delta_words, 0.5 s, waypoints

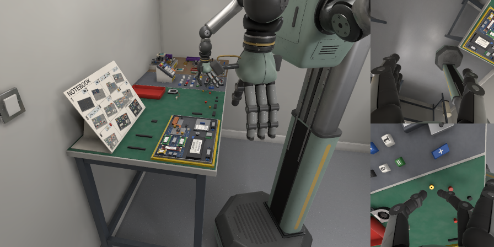R 121 567 1413, 1 100 0, 90 -1 -43, 21, tips 0 -20 145, 23 102 129, 0 18 146, -23 101 130. L 143 261 469, 0 100 0, -17 0 98, 126, tips 0 76 145, 23 -74 147, 0 -74 147, -23 -74 147. Base. Camera 620, 0 52 85, 100 0 0

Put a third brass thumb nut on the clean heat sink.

R down 19 near 1 tipaway 0 open 1t500500500i500500500m500500500r500501499 L right 0 B500500500
